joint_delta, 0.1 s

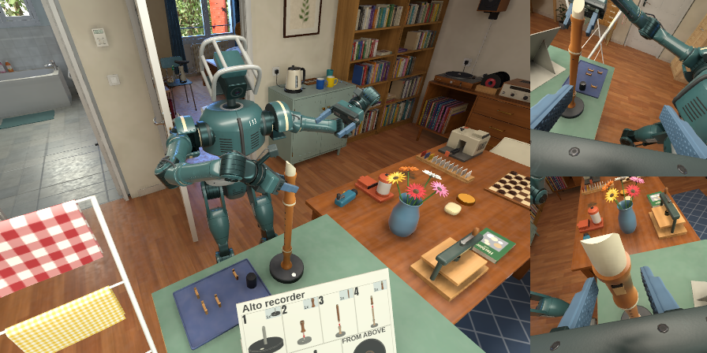R joints 93 17 -63 55 -56 84 -55, 557 15 415, -13 82 -56, 99 16 0, 55. L joints 46 70 -1 104 -41 88 -29, 365 277 471, 15 -92 -37, -98 -20 10, 110. Torso joints 409. Base. Camera 1163 -295 908, -77 30 -57, 38 93 -2

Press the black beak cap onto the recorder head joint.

R508531509499507525497515 L501500499500500500500500
